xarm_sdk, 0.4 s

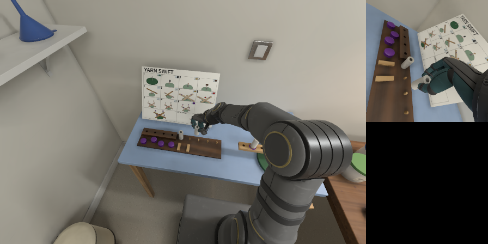R 469 178 107, 0 0 -100, 68 74 0, 17, tips 13 24 104, 18 53 105, 3 54 105. Base. Camera 16 172 682, 64 11 -76, 17 -99 0
arm.set_servo_cartesian([468.5, 178.1, 106.8, 180.0, -0.1, 137.4])
arm.set_gripper_position(176)
arm.move_thumb(12.9, 24.4, 104.2)
arm.move_index(17.9, 53.4, 105.3)
arm.move_middle(3.3, 54.0, 105.4)
base.move(0.0, 0.0, 0.0)

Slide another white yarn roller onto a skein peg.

arm.set_servo_cartesian([494.3, 72.3, 142.0, 179.9, -0.1, 128.0])
arm.set_gripper_position(13)
arm.move_thumb(13.2, 32.1, 102.2)
arm.move_index(17.5, 48.6, 104.1)
arm.move_middle(3.7, 50.3, 104.0)
base.move(0.2, 0.0, 0.0)
